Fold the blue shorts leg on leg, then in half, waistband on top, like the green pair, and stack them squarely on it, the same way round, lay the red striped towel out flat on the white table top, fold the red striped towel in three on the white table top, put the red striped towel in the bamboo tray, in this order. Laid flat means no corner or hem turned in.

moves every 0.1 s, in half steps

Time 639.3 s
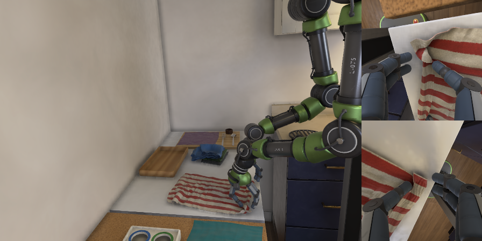C516 R570652516524597506594475524035t500474646i512526647m488525647e652557518 L554652472522597489413524542034t500527645i512475647m488475647e607561407

R523500496 L519498481
R525500496 L519498481
R523498496 L520498479
R523498496 L517500481
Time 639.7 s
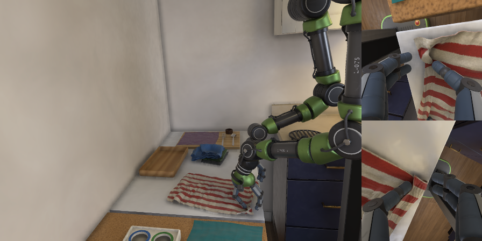C516 R574652515524597506594475524035t500474646i512526647m488525647e655557518 L557652469522597489413524542034t500527645i512475647m488475647e609561404

R523498496 L518500479
R523500496 L518500479
R523500496 L518498479
R523500496 L518498479
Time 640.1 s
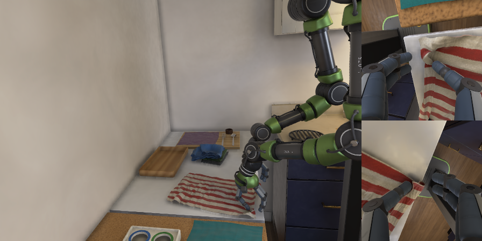C516 R577652515524597506594475524035t500474646i512526647m488525647e658556519 L559652466522597489413524542034t500527645i512475647m488475647e611560401

R523500496 L518500479
R523500496 L518500479
R523498496 L518500479
R525498496 L518500477
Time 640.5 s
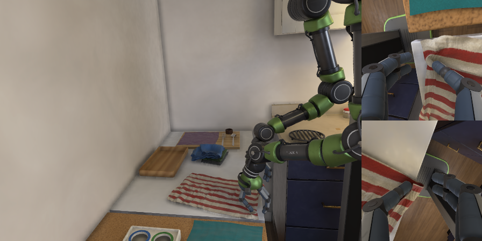C516 R581652514524597506594475524035t500474646i512526647m488525647e661555520 L562652462522597489413524542034t500527645i512475647m488475647e614560397

R525500496 L516500476
R525500496 L516498476
R523500498 L516500476
R523500498 L518500479
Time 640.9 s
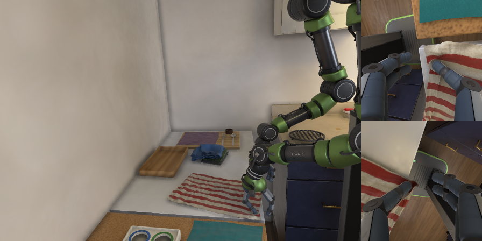C516 R585652513524597506594475524035t500474646i512526647m488525647e664553520 L565652459522597489413524542034t500527645i512475647m488475647e616559394

R523500498 L515500480
R521498497 L517500483
R521496497 L515496484
R519492497 L514492486
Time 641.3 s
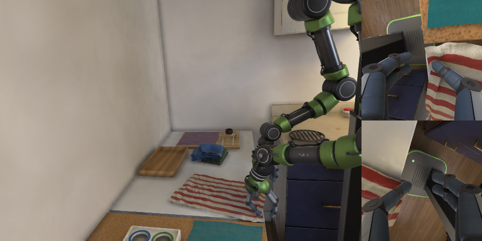C516 R587652513524597506594475524035t500474646i512526647m488525647e667552521 L567652456522597489412524542034t500527645i512475647m488475647e618558392

R519486497 L514486488
R517482497 L514482490
R512482498 L511482492
R510486500 L507484493
